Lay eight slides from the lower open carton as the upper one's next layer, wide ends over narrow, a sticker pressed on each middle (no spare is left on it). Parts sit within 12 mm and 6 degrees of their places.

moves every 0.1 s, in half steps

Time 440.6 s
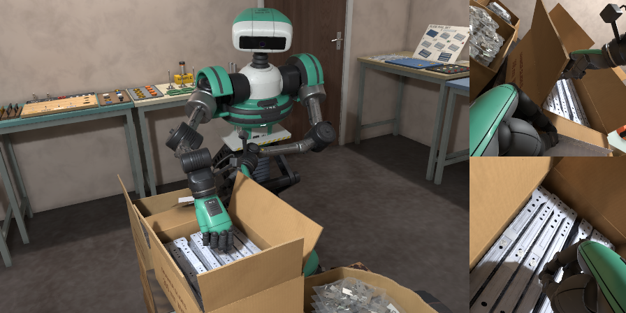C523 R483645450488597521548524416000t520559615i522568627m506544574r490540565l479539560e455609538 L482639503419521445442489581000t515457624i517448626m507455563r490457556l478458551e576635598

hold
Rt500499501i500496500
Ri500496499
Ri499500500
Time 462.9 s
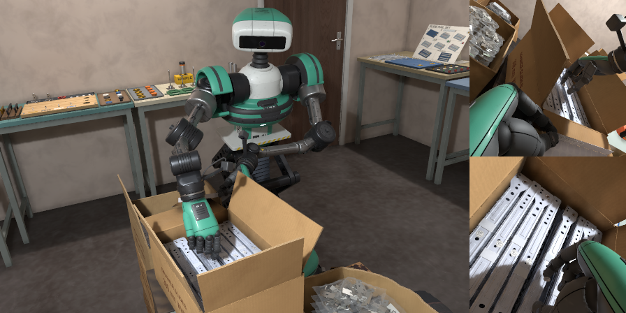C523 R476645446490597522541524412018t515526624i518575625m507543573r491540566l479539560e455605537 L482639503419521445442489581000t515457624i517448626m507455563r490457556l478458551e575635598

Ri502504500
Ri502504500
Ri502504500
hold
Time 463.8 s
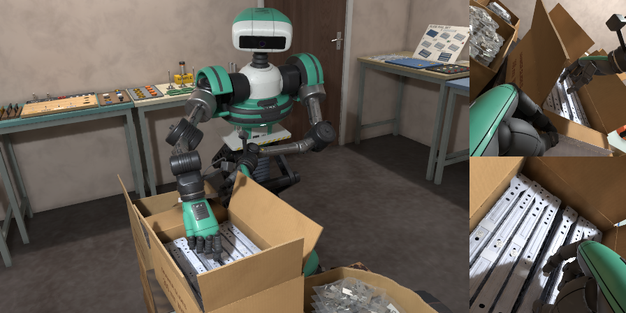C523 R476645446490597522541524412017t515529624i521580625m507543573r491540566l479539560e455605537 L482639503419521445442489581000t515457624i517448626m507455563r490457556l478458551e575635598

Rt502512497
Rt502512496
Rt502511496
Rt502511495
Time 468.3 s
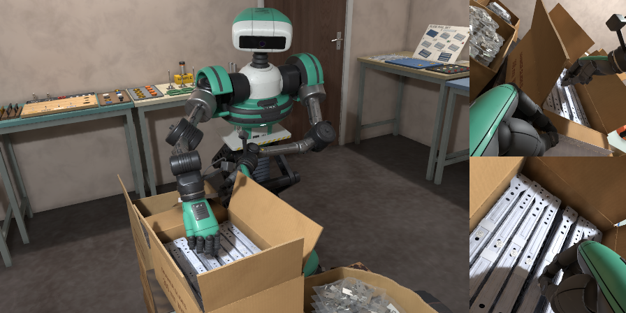C523 R476645446490597522541524412000t519556618i521562626m507543573r491540566l479539560e455605537 L482639503419521445442489581000t515457624i517448626m507455563r490457556l478458551e575635598

Ri500497499
hold
Rt500501499i500497499
Rt500502498
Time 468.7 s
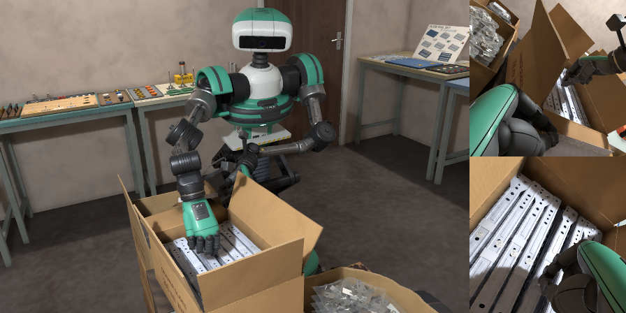C523 R476645446490597522541524412000t519556618i521561626m507543573r491540566l479539560e455605537 L482639503419521445442489581000t515457624i517448626m507455563r490457556l478458551e575635598

hold
hold
Rt502509494
Rt502510493
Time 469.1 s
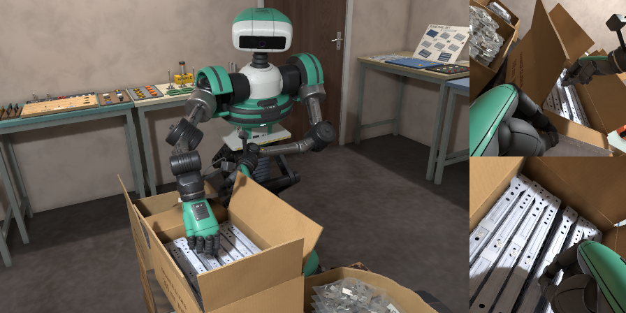C523 R476645446490597522541524412000t519556617i521562626m507543573r491540566l479539560e455605537 L482639503419521445442489581000t515457624i517448626m507455563r490457556l478458551e575635598

Rt502509494
Rt501507496i499495499
Rt501507496i500495499
hold
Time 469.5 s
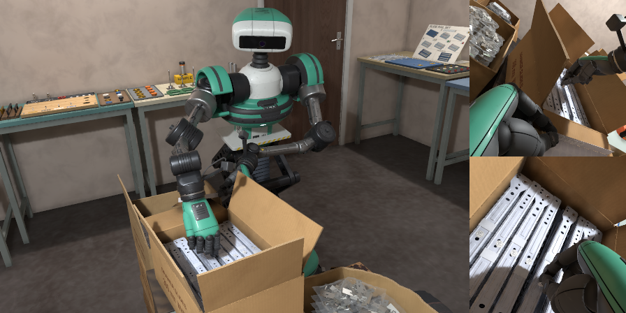C523 R476645446490597522541524412000t519559615i521565627m507543573r491540566l479539560e455605537 L482639503419521445442489581000t515457624i517448626m507455563r490457556l478458551e575635598

hold
hold
hold
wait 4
R498502495
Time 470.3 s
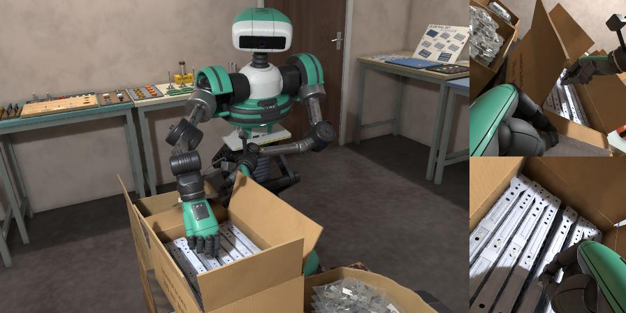C523 R476645446490597522541524412000t519559615i521565627m507543573r491540566l479539560e455605537 L482639503419521445442489581000t515457624i517448626m507455563r490457556l478458551e575635598

R498506488
R501506487498500499500
R504506491494500498500
R505506493489500496500
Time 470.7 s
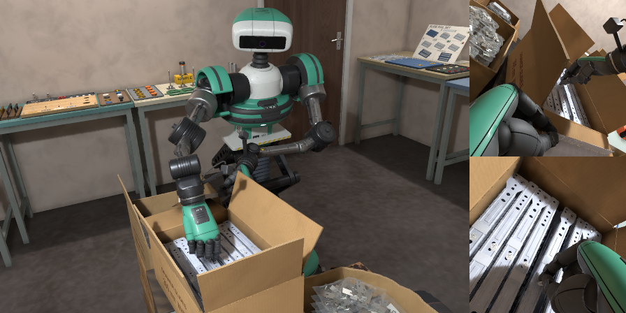C523 R477647443491598520541521412000t519559615i521565627m507543573r491540566l479539560e457604536 L483639503419520445442489581000t515457624i517448626m507455563r490457556l478458551e575635598

R502508494480500492500
R500508496469502485500
R498508499462502482500
R499510502456500480500
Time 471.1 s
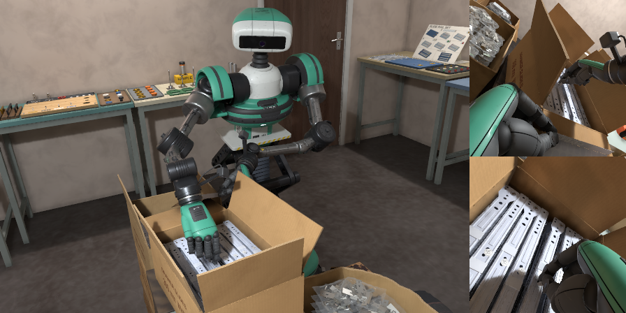C523 R478648442501600496542496409000t519559615i522565627m507543573r491540566l479539560e446615543 L482639503419521445442489581000t515457624i517448626m507455563r490457556l478458551e576635598

R499512502455500478500
R499510502457500478500
R499510502460500482500
R500508500467500485500e465522538
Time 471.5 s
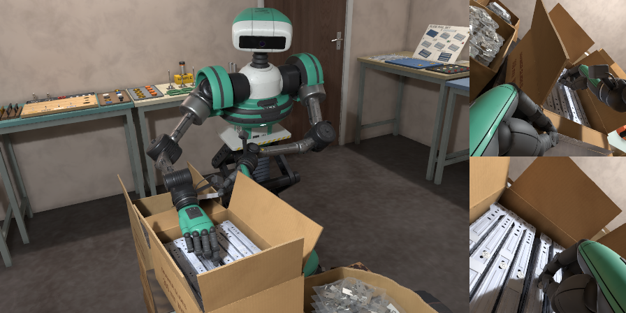C523 R478650442515593467540463416000t519560615i522565627m507543573r491540566l479539560e434624555 L482639503419521445442489581000t515457624i517448626m507455563r490457556l478458551e576635598

R500506500475500488500
R498504499486500492500
hold
R500500500
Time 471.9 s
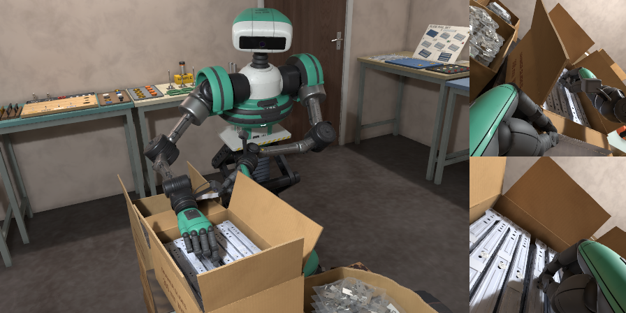C523 R478651441519589459538454419000t519560615i522565627m507543573r491540566l479539560e431626559 L482639503419521445442489581000t515457624i517448626m507455563r490457556l478458551e576635598

hold
hold
hold
hold
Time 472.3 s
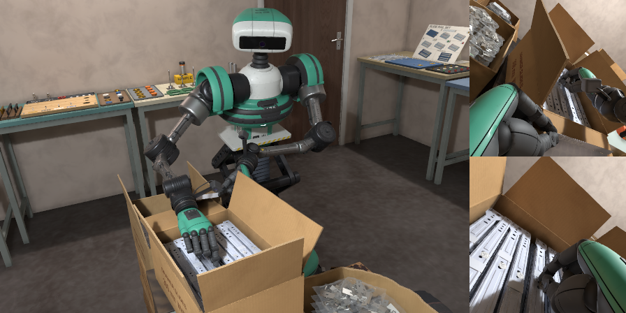C523 R479651441519589459538454419000t519560615i522565627m507543573r491540566l479539560e431626559 L482639503419521445442489581000t515457624i517448626m507455563r490457556l478458551e576635598

Rt500502499
Rt500496502
Rt500496502
Rt500496502
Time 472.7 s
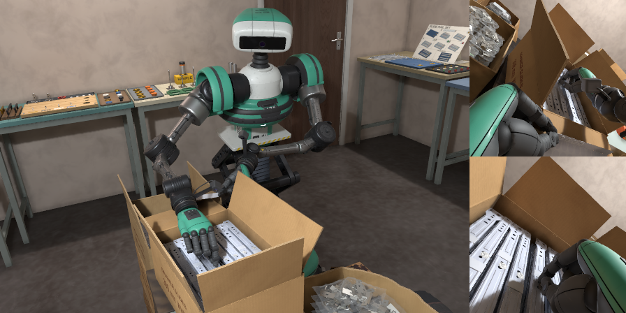C523 R479651441519589459538454419000t519556617i521563627m507543573r491540566l479539560e431626559 L482639503419521445442489581000t515457624i517448626m507455563r490457556l478458551e576635598

hold
Rt500498502
Rt500498502
Rt500497502
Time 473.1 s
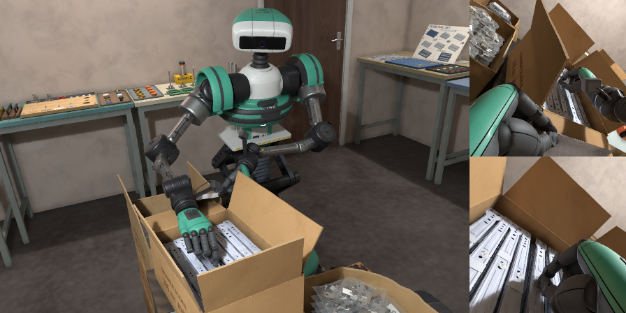C523 R479651441519589459538454419000t519556617i521563627m507543573r491540566l479539560e431626559 L482639503419521445442489581000t515457624i517448626m507455563r490457556l478458551e576635598

hold
hold
hold
hold
hold
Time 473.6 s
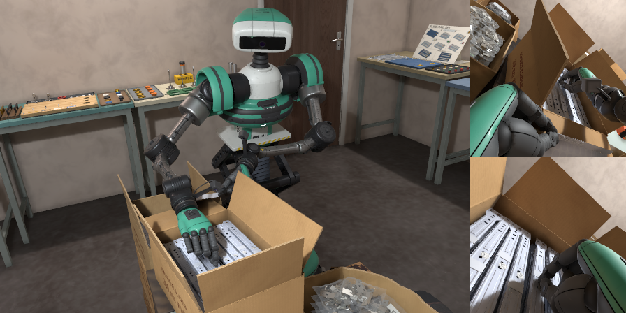C523 R479651441519589459538454419000t519555618i521563627m507543573r491540566l479539560e431626559 L482639503419521445442489581000t515457624i517448626m507455563r490457556l478458551e576635598

R500502500
hold
hold
R502504501
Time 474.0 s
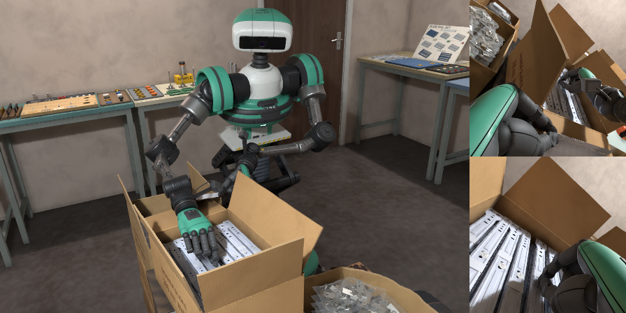C523 R479651441519589459538454419000t519555618i521563627m507543573r491540566l479539560e431626559 L482639503419520445442489581000t515457624i517448626m507455563r490457556l478458551e576635598

hold
hold
R500504500i499502500
hold
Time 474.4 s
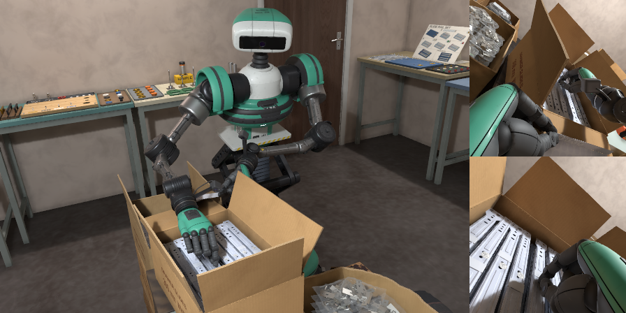C523 R479651441520589459538454420000t519555618i521564627m507543573r491540566l479539560e431626559 L482639503419520445442489581000t515457624i517448626m507455563r490457556l478458551e576635598

Ri499502500
Ri499502500
Rt500497502i499502500
Ri499502500
Rt499497502i500502500
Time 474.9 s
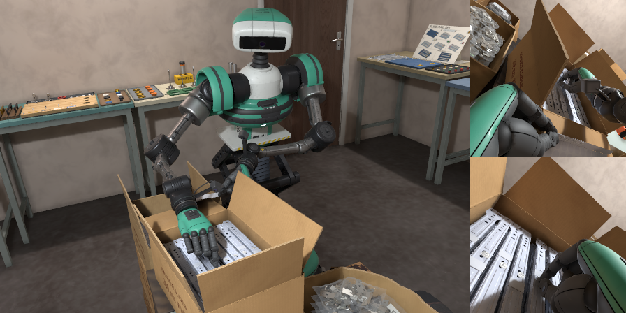C523 R479651441519589459538454419000t519554618i519567627m507543573r491540566l479539560e431626559 L482639503419520445442489581000t515457624i517448626m507455563r490457556l478458551e576635598

Rt499495502i501502500
Rt498494503i501502500
Rt498492503i501502500
R500504500t497492503i500502500
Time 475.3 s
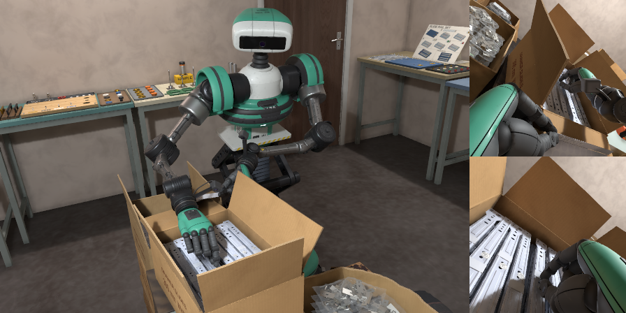C523 R479651441520589459538454420000t518553619i520570627m507543573r491540566l479539560e431626559 L483639503419520445442489581000t515457624i517448626m507455563r490457556l478458551e576635598

Rt497491503i500502500
R500504500t497492503i500502500
R500498500t498493503i500502500
R500494500t498495502i500502500
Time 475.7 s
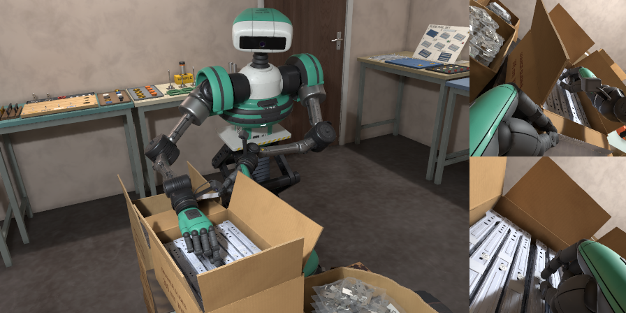C523 R479650441520589459538454419000t517551619i520572627m507543573r491540566l479539560e431626559 L483639503419520445442489581000t515457624i517448626m507455563r490457556l478458551e576635598

R501496498t499497502i500502500
R503502499t499500501i500502500
R502508501t500503500i500502500
R500510500t501504499i500502500
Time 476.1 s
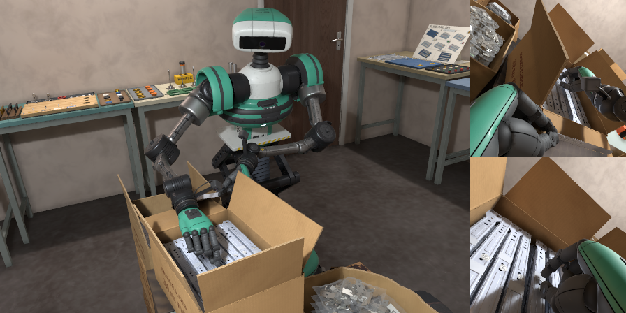C523 R479650441519589459538454419000t516552620i520574627m507543573r491540566l479539560e431626558 L482639504419520445442489581000t515457624i517448626m507455563r490457556l478458551e576635598

R501510498i500502500
R501508498t500499500i500502500
Rt500495501i500502499
Rt500495501i500502499
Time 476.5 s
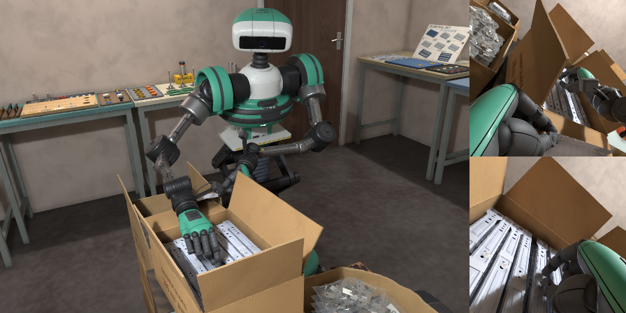C523 R479651441519589459538454419000t518556617i520577626m507543573r491540566l479539560e431626558 L482639503419520445442489581000t515457624i517448626m507455563r490457556l478458551e576635598

Rt500493502i500502499
Rt499491504i500503500
Rt500492503i501503500
R499504502t500493503i500504500
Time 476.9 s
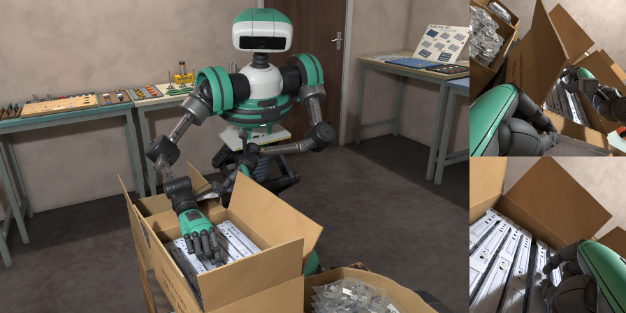C523 R479651441519589458538454420000t518554617i521580626m507543573r491540566l479539560e431626558 L482639503419520445442489581000t515457624i517448626m507455563r490457556l478458551e576635598

R499508502t500494503
Rt501496502
Rt501498502i500501500
Rt501498502
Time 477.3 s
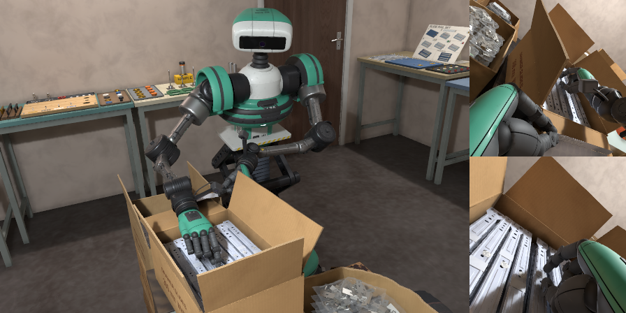C523 R479652441519589458538454420000t518556616i521582626m507543573r491540566l479539560e431627559 L482639504419520445442489581000t515457624i517448626m507455563r490457556l478458551e576635598

Rt501499502
Rt500497503
R503506499t500495504
R503508499t498491505
Rt498489505
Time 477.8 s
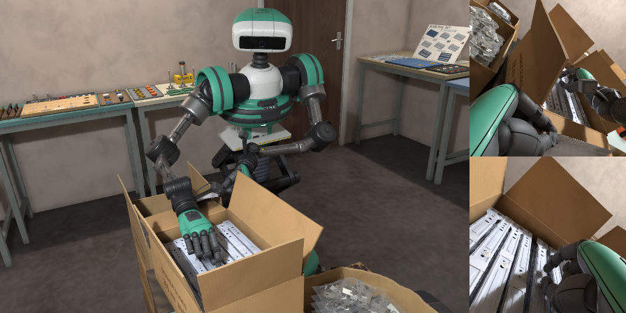C523 R479652441520589458538454420000t519558617i521583626m507543573r491540566l479539560e431627559 L482639504419520445442489581000t515457624i517448626m507455563r490457556l478458551e576635598

R500510500t498490505
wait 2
R501494498t498491504
R501476498506500502500t498492504
R501464498514500508500t499493502
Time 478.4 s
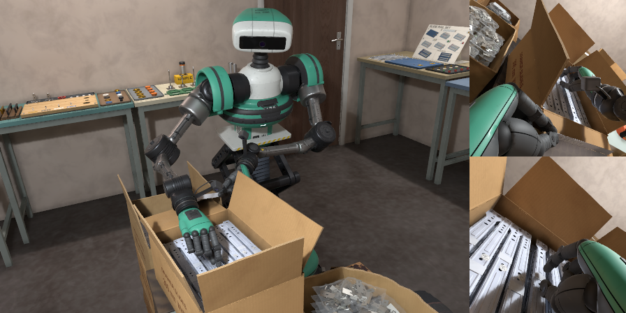C523 R479650441519590460538455419000t517552620i521583626m507543573r491540566l479539560e431626558 L482639503419521445442489581000t515457624i517448626m507455563r490457556l478458551e576635598

R497458501523500512500t500497500
R495460502527500513500t501501499
R495468502525500512500t501503499
R499480502517500507500t501503499
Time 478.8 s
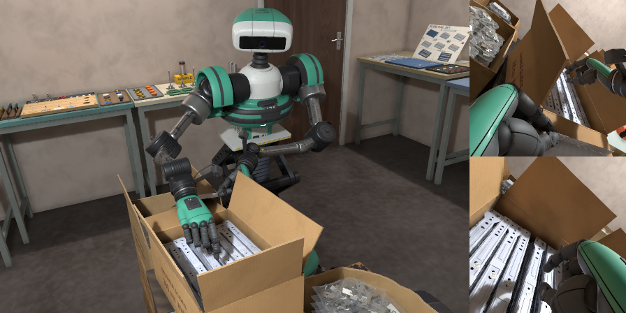C523 R478643441511596476541474413000t518551620i521583626m507543573r491540566l479539560e435619551 L482639503419520445442489581000t515457624i517448626m507455563r490457556l478458551e576635598

R500492500t501502499
hold
hold
R490484526503500499500t497482505i494498500m500501501
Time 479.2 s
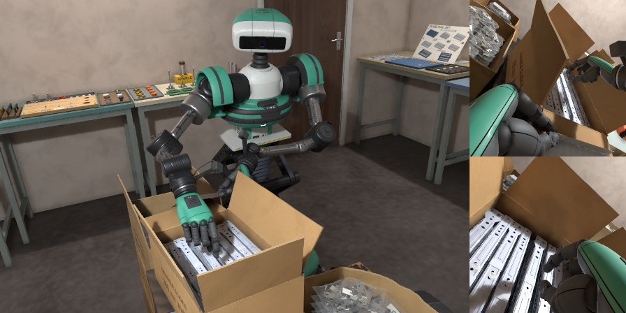C523 R478642441510597479541477412000t518553619i521583626m507543573r491540566l479539560e436619550 L482639503419521445442489581000t515457624i517448626m507455563r490457556l478458551e576635598

R476470555506500496500t496478505i494493499
R466456579509500493500t497481504i496489500
R463452591515500491500i499488500
R470456596516500491500i500488500
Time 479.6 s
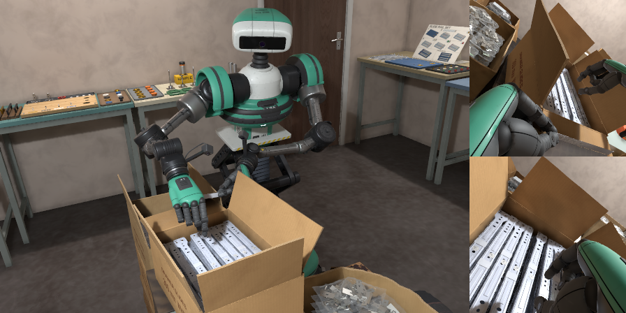C523 R472634456514598485539480410011t515532624i515573626m507543574r491540566l479539560e422614559 L482639503419521445442489581000t515457624i517448626m507455563r490457556l478458551e576635598

R481464596517498490500t500501500i500499500e438468557
R488470599517498490500t500500501i500498500e463508554
R489476601520498489500i500495500e484540550
R488478601520498489500t500502499i500494499m500500499r500500499
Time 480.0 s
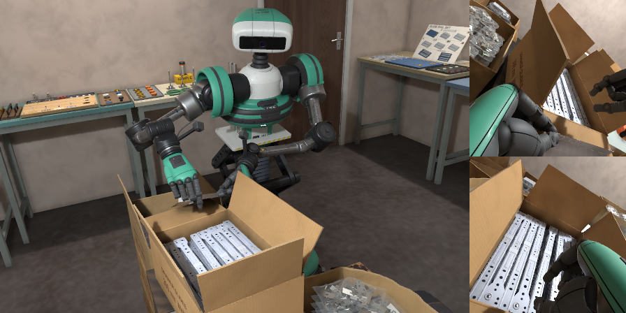C523 R469628477522598496539488409009t515531625i515567626m507544574r491540566l479539560e413615571 L483639503419520445442489581000t515457624i517448626m507455563r490457556l478458551e576635598

R488480599520496489500t500500499i500498500m499500500r499500500
R490492584517496490500i500498500
R492506563514498493500
R497510535510498497500
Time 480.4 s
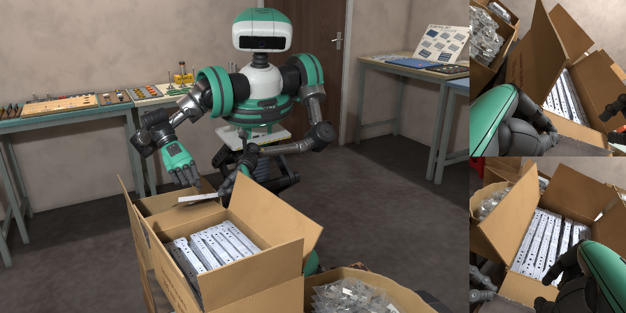C523 R467626495529596506539494408007t515531624i515563626m506543574r490540566l479539560e414625580 L482639503419520445442489581000t515457624i517448626m507455563r490457556l478458551e576635598

hold
R499500502
hold
R501502503
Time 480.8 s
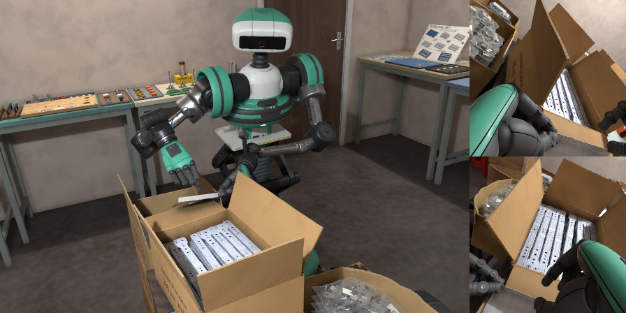C523 R467627497529595508540496408007t515531624i515562625m506543574r490540566l479539560e414625581 L482639503419521445442489581000t515457624i517448626m507455563r490457556l478458551e576635598

R507520505
R510540506
R513546505502500501500
R511538504
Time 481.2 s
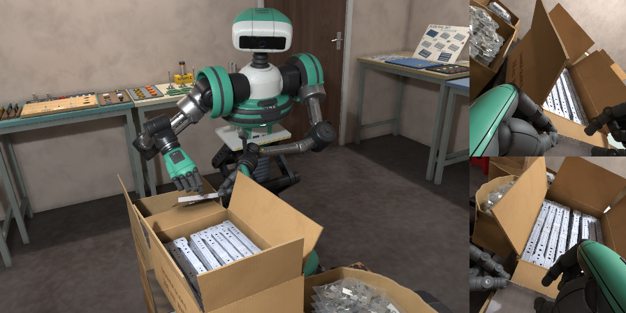C523 R469633498529595509540497408007t515531624i515562625m506543574r490540566l479539560e415628583 L482639503419521445442489581000t515457624i517448626m507455563r490457556l478458551e576635598

R506522502
R502508501
hold
hold
Ri500498500
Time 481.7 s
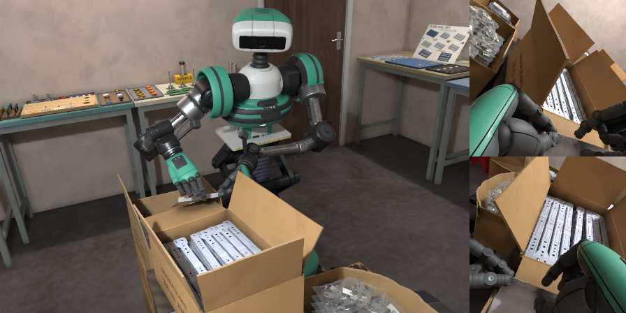C523 R470636498529595509540497408007t515531624i515562625m506543574r490540566l479539560e415629584 L482639503419521445442489581000t515457624i517448626m507455563r490457556l478458551e576635598

Rt500503500i500495500
hold
Rt500503501i500495500
Rt500503501i501495500
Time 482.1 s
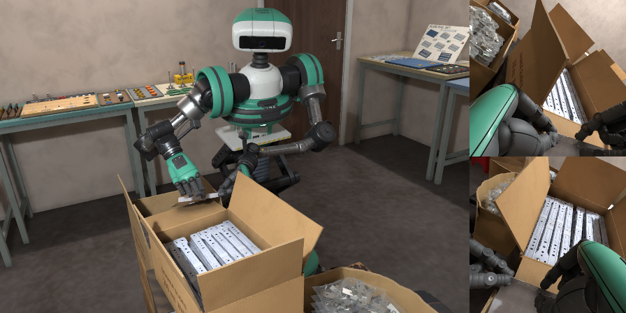C523 R470636498529595509540497408001t515534624i516557626m506543574r490540566l479539560e415629584 L482639503419521445442489581000t515457624i517448626m507455563r490457556l478458551e576635598

Rt500504500i501495500
Rt500506500i501494500
Rt500506500
Rt500505500
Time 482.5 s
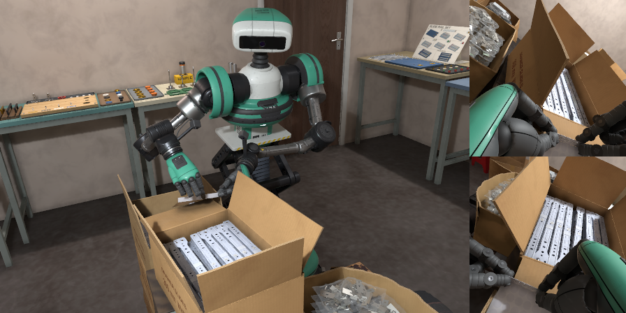C523 R470636498529595509540497408000t515539625i517552626m506543574r490540566l479539560e415629584 L482639503419521445442489581000t515457624i517448626m507455563r490457556l478458551e576635598

Rt500503499i500496499
Rt501507497i501493498m501500498r500501498l500500498
Ri501492497m501500497r500500497
Rt501509497i502491497l501500497
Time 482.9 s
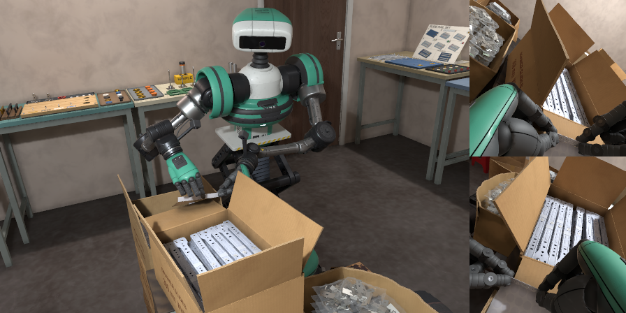C523 R470636498529595509540497408000t515540624i517551625m506544572r490540564l479539558e415629584 L482639503419521445442489581000t515457624i517448626m507455563r490457556l478458551e576635598

Rm500500497r500500497
R497498501m500500497r500500497l501501497
R496496500i501491497m500500497
R494494498m500500497r500500497l500500498
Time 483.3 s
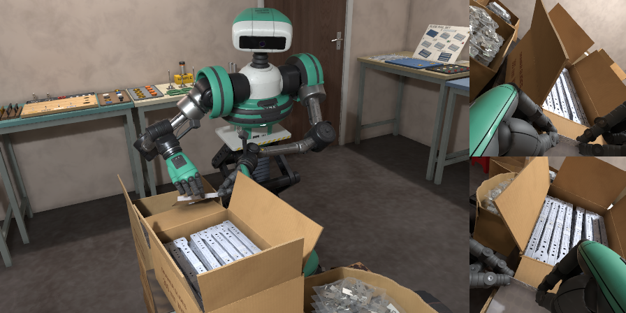C523 R469636498529595509540497408000t516540624i517551625m506544569r490540561l479540555e415629584 L482639503419520445442489581000t515457624i517448626m507455563r490457556l478458551e575635598

R493490497m500500497l500500498
R491490496
R489488496i501492497m500500497r500501498l500501498
R489488496
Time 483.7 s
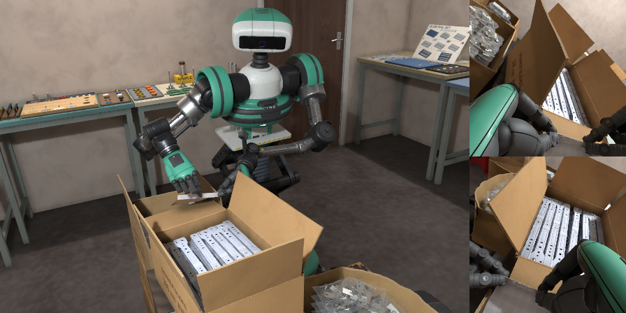C523 R467634497529595509540497408000t516539625i517550625m507544565r490540558l478540553e415628583 L482639503419520445442489581000t516457624i517448626m507455563r490457556l478458551e575635598

R489488496
R489488496t500509497m500501499r500501499
R491488496
R494494498
